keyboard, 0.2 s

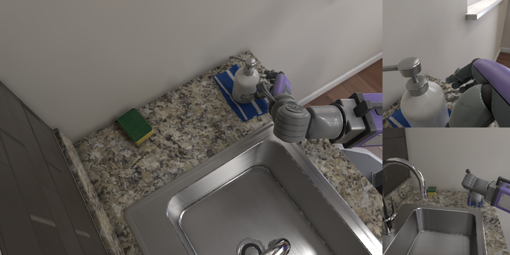R 158 709 471, -51 70 49, 69 0 72, 88, tips 15 -4 122, 21 99 121, 4 100 123, -13 100 119, -28 98 100. Camera 1709, -3 90 43, 100 4 0

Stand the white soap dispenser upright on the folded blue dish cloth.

> d13 r23 s11 z4 thumb 0 -2 0 index 0 3 -1 middle 0 2 0 ring 0 1 0 little 0 1 -1
